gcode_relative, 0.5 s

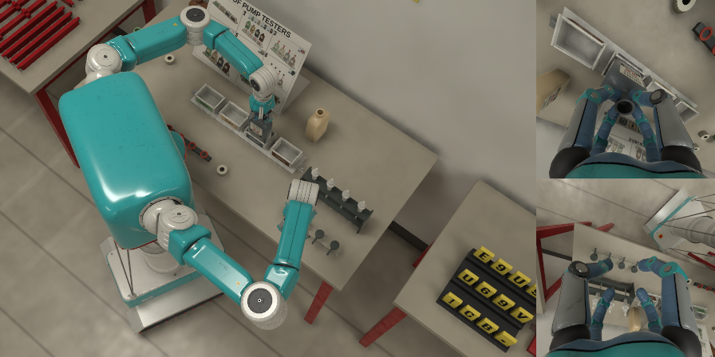R 355 -361 280, 1 0 -100, 0 100 0, 50, tips 0 -32 123, 32 0 123, 0 32 123, -32 0 123. L 454 65 160, -1 2 -100, -96 -27 0, 20, tips 0 15 123, 17 0 122, 0 -18 123, -17 0 122. Base. Camera -26 -805 1796, 22 36 -91, 90 -44 4

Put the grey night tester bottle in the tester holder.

T2 G91 G1 X-0.1 Y0.0 Z-9.6 A0.0 B0.0 C0.0 S5.0
M100 (base) 0.5 0.0 0.0
